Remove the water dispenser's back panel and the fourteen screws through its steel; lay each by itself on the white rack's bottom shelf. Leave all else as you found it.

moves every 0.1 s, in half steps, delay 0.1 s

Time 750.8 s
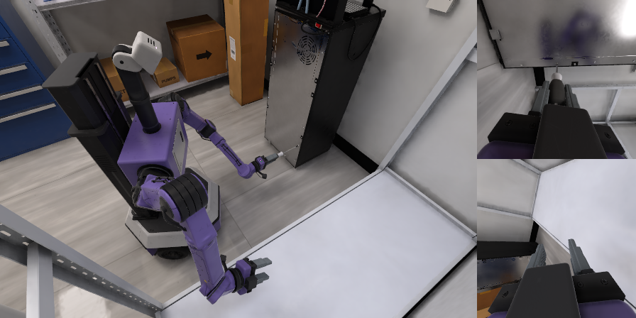C549 R520717310579550536483574435047e465611320 L550766485586500551506401490029e447721501

L506498505367500421500e500502500
L506496505368500423500e498502499
L506496505367500421500e497504498
L506496505367500421500e500502497
L506498505367500421500e500500497
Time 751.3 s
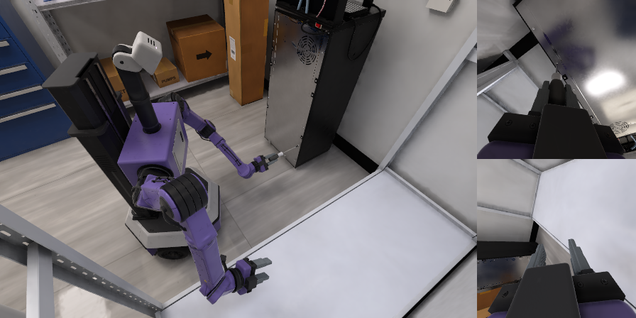C549 R520717310579550536483574435047e465612320 L550766485586500551460439568029e446721501

L506498505368500423500e501500498
L506498505368500423500e501500498
L506496505367500421500e501500498
L506496505367500421500e501500498
L506496505367500421500e501500498
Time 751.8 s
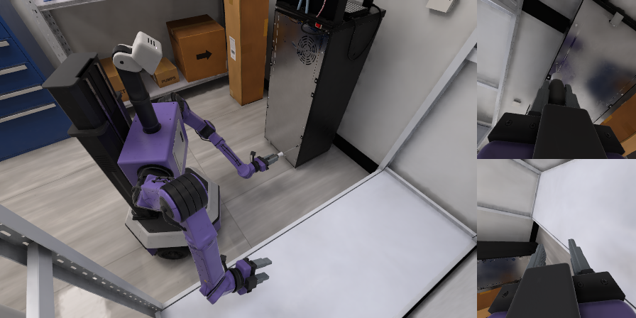C549 R520717310579550536483574435047e465612320 L550766485586500551453536580029e446722501

L505498504375500427500e500502497
L502498501415500451500
L498498499460500476500
L497498498502500501500
L498498499528500515500
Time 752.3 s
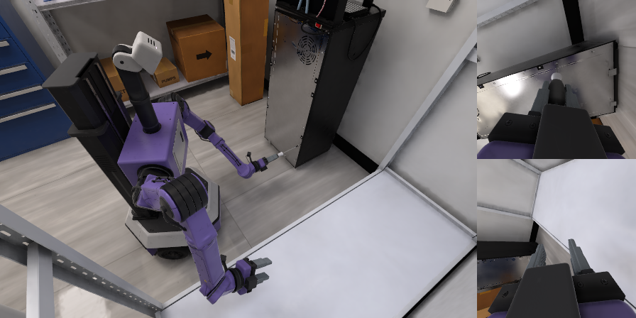C549 R520717310579550536483574435047e465611320 L550766485586500551476588541029e445722501

L498498499560500533500
L500498500587500550500e501500498
L500498500608500563500
L500498500617500567500
L500500500620500569500e501500498
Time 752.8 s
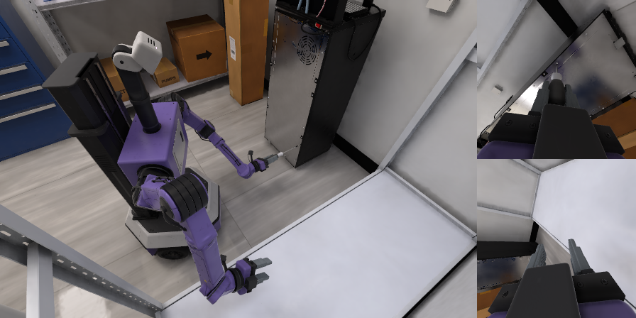C549 R520717310579550536483574435047e465611320 L549766484586501551455548575029e445722501

L500500500620500569500
L500500500620500569500
L500500500620500569500e501500498
L500498503620500569500
L500498503622500570500
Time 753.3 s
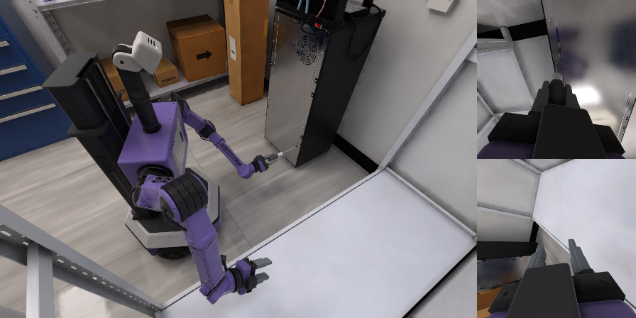C549 R520717310579550536483574435047e465611320 L549766484586501551454456577029e446721501

L500498500622500570500e500500500
L500498500622500570500
L500498500620500569500
L502498501620500569500e501500498
L500500503620500569500
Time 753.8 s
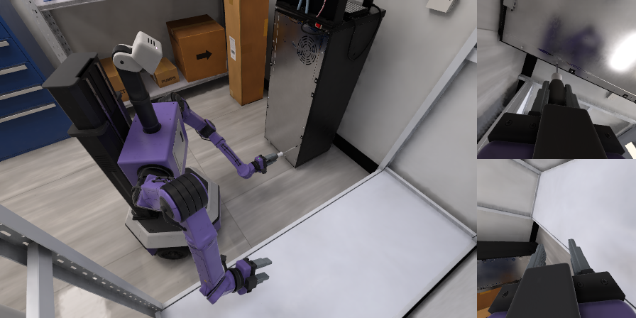C549 R520717310579550536483574435047e465612320 L549766484586501551493401514029e446721501

L499500502620500569500
L499498502622500570500e503500500
L500498500622500570500
L500498500622500570500
L500498500620500569500e501500498
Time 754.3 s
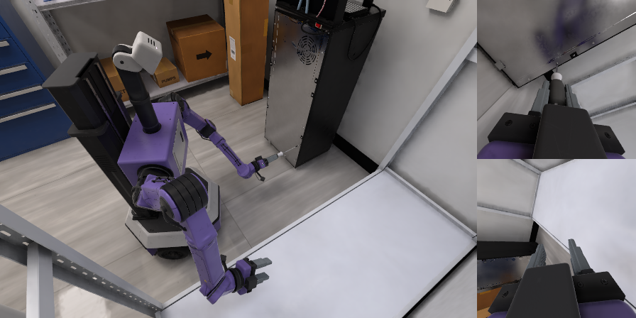C549 R520717310579550536483574435047e465612320 L549766484586501551537430438029e447721502

L502500501620500569500
L502500501620500569500
L502500501622500570500e501500498
L502498501617500567500
L503498502596500555500
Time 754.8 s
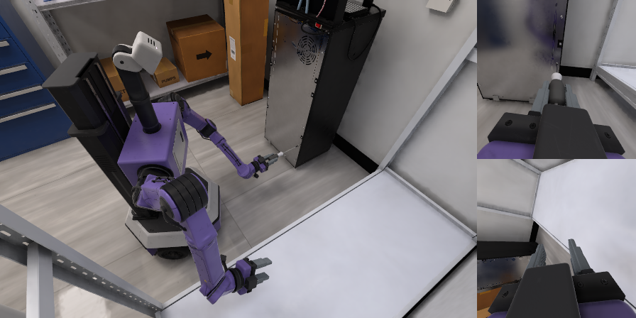C549 R520717310579550536483574435047e465611320 L549766484586500551550519416029e448720502

L506498505570500540500
L505498504541500522500
hold
L503498502508500503500
hold
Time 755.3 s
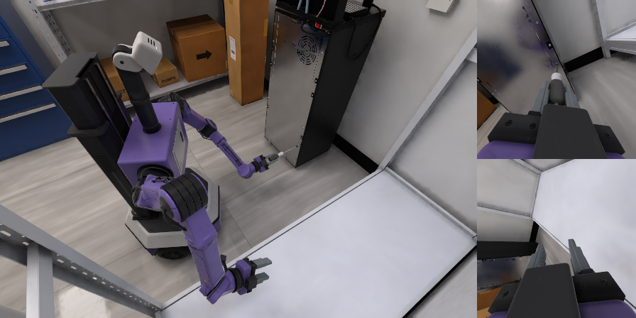C549 R520717310579550536483574435047e465612320 L550766485586500551541560431029e448720502

hold
hold
L505498504460500476500e498502496
L506498505421500453500
L506498505387500434500
L506498505373500426500e498502499
